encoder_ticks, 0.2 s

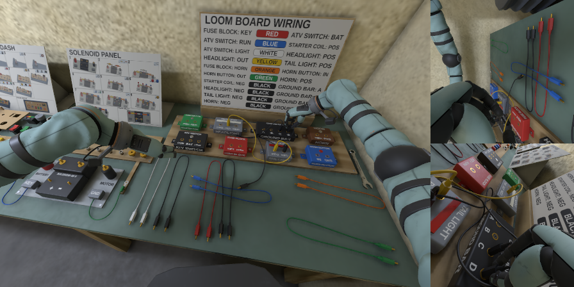R joints 61 47 -33 43 118 -86 -45, 627 -337 66, 5 -2 -100, 45 89 0, 0, tips 8 31 104, 14 47 105, 5 38 53. L joints 49 65 -39 122 110 -58 -57, 443 116 165, 58 -27 -77, 42 91 0, 12, tips 14 -22 90, 14 -57 92, 5 -36 62. Torso joints 277. Base. Head -3 43. Camera 123 -4 543, 67 -4 -75, -5 -100 1
2739,2579,1674,2537,3393,1067,1541,0,8,31,104,14,47,105,5,38,53,2601,2791,1600,3435,3296,1387,1396,12,14,-22,90,14,-57,92,5,-36,62,277,0,0,2048,2014,2536

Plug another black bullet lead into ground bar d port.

2737,2566,1676,2509,3387,1073,1516,0,17,64,85,21,13,83,5,37,53,2603,2787,1598,3430,3296,1385,1396,13,14,-22,90,14,-57,92,5,-36,62,277,0,0,2048,2014,2536
